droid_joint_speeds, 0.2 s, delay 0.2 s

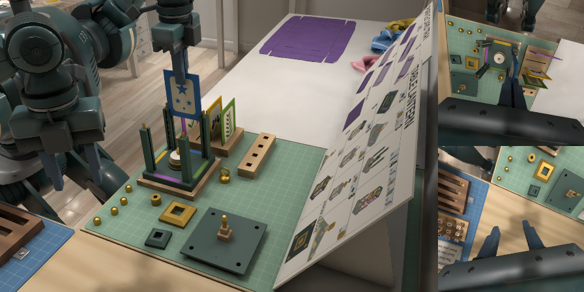R joints 137 60 -112 112 -62 100 -76, 375 -276 202, 0 0 -100, 82 58 0, 45. L joints 141 20 -113 99 136 -83 65, 379 48 225, 0 0 -100, 1 100 0, 2. Torso joints 257. Base. Camera 761 -589 563, -35 74 -57, 91 41 -3

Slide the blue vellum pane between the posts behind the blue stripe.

[0.00, 0.00, 0.00, 0.00, 0.00, 0.00, 0.00, 0.59, -0.15, -0.01, -0.12, 0.22, -0.19, 0.30, 0.11, 0.96, -0.001, 0.000, 0.000, 0.00]
